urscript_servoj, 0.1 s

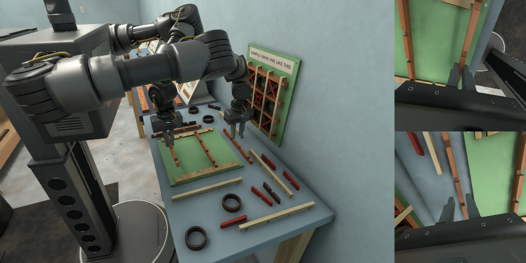R joints 98 -8 -123 63 -62 21 64, 600 -14 63, 0 0 -100, -99 -17 0, 26. L joints 104 -16 -110 118 -63 1 -38, 314 -50 88, 0 0 -100, -99 -17 0, 9. Torso joints 718. Base. Camera 335 -702 563, 11 83 -55, 99 -16 -3
servoj([1.7054, -0.1349, -2.1465, 1.1050, -1.0859, 0.3676, 1.1244]) # right
rq_move(195) # right
servoj([1.8222, -0.2857, -1.9179, 2.0655, -1.0974, 0.0154, -0.6560]) # left
rq_move(234) # left
set_torso([0.718])
set_base([0.000, 0.000, 0.0000])

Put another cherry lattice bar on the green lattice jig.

servoj([1.6586, -0.1402, -2.1609, 1.0775, -1.0627, 0.3423, 1.1144]) # right
rq_move(204) # right
servoj([1.7623, -0.3021, -1.9712, 2.0333, -1.0868, -0.0410, -0.6795]) # left
rq_move(255) # left
set_base([0.000, 0.000, 0.0001])
